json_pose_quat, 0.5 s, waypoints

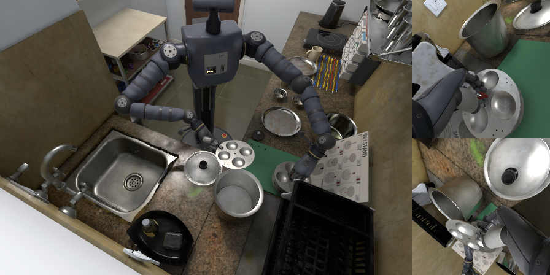R 518 -86 200, 74 65 16, 25 -4 -97, 0, tips 16 41 123, 22 52 125, 3 51 125, -12 55 119, -26 48 108. L 699 235 113, 0 0 -100, -46 89 0, 15, tips 15 -32 125, 23 -62 125, 6 -63 126, -10 -41 64, -22 -40 58. Base. Camera 1012 -303 1028, -56 16 -81, 26 96 1
{"right": {"position": [0.518, -0.086, 0.200], "rotation": [0.661, -0.613, 0.207, -0.381], "gripper": 0.000, "thumb": [0.016, 0.041, 0.123], "index": [0.022, 0.052, 0.125], "middle": [0.003, 0.051, 0.125], "ring": [-0.012, 0.055, 0.119], "little": [-0.026, 0.048, 0.108]}, "left": {"position": [0.699, 0.235, 0.113], "rotation": [0.001, -0.239, 0.971, 0.000], "gripper": 0.015, "thumb": [0.015, -0.032, 0.125], "index": [0.023, -0.062, 0.125], "middle": [0.006, -0.063, 0.126], "ring": [-0.010, -0.041, 0.064], "little": [-0.022, -0.040, 0.058]}, "base": [0.000, 0.000, 0.000]}

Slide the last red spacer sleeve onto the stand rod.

{"right": {"position": [0.504, 0.039, 0.176], "rotation": [0.617, -0.647, 0.265, -0.362], "thumb": [0.020, 0.078, 0.101], "index": [0.019, 0.031, 0.114], "middle": [0.005, 0.041, 0.120], "little": [-0.026, 0.049, 0.108]}, "left": {"position": [0.698, 0.235, 0.113], "rotation": [0.002, -0.238, 0.971, 0.000], "gripper": 0.013, "thumb": [0.015, -0.033, 0.125], "index": [0.023, -0.061, 0.125], "middle": [0.006, -0.061, 0.124], "little": [-0.021, -0.040, 0.058]}}
